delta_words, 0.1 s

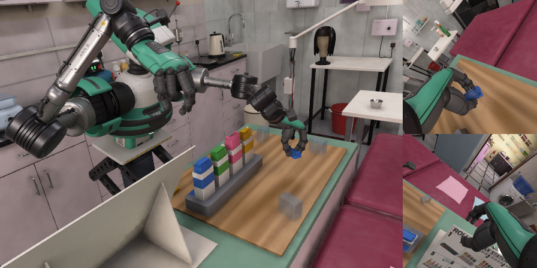R -70 188 581, 1 100 -1, 79 -1 -61, 38, tips 15 20 125, 24 73 125, 6 73 126, -10 41 66, -21 39 59. L 253 451 830, 1 100 0, -91 1 -42, 21, tips 16 -30 124, 24 -65 125, 7 -65 125, -10 -42 56, -22 -42 51. Base. Camera 546, -3 40 91, 100 9 0

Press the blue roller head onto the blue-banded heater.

R right 0 close 1t500500500m500500500r500500500l500499501 L left 42 up 19 near 19 cw 9 tipleft 1 close 15t502479493i498511496m499510496r499499499l501501500 B500500500
